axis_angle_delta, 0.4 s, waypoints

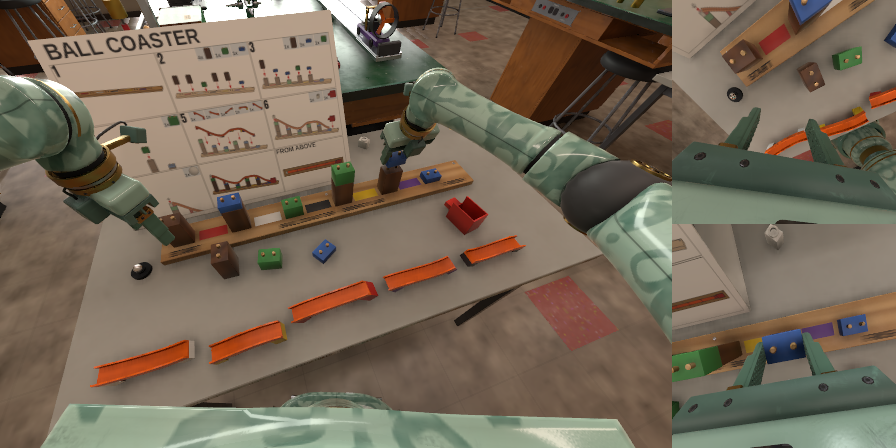R 677 -136 898, 35 11 -93, 33 -94 1, 50. L 399 329 959, 0 0 -100, -43 -90 0, 64. Base. Head 1 54. Camera 157 2 1320, 59 1 -81, 2 -100 0

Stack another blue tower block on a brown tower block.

right position: 0.0 0.0 -0.5; gripper: 3.6
left position: 0.0 0.0 0.0
base: 0.0 0.0 0.0
